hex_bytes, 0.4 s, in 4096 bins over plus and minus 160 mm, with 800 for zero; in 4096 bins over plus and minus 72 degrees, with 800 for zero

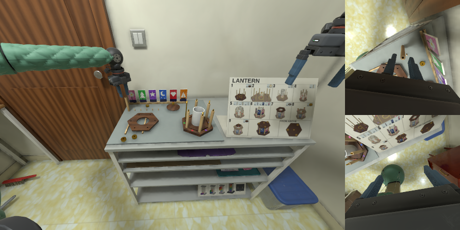R 432 125 349, 0 100 0, 99 0 -16, 110. L -300 313 653, 0 100 0, 61 0 79, 32. Base. Camera 446, 0 59 81, 100 0 0

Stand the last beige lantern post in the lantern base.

8008008008008008000007E781A81F800800800B48800800800
